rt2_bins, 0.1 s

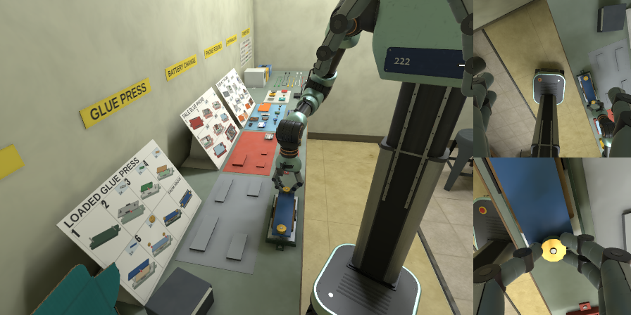R 256 -321 60, 0 0 -100, 18 -98 0, 19, tips 0 -19 145, 12 17 146, -12 19 147. L 622 -15 590, 0 0 -100, 0 -100 0, 126, tips 0 75 145, 12 -74 147, -12 -74 147. Base. Camera 953 44 663, -65 -56 -51, -63 78 -5

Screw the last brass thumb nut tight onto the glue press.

0 128 128 129 127 126 85 246 128 128 128 128 128 128 128 128 128 128 128 128 128 128 128 0 128 128 128 128 128 128 128 128 128 128 128 128
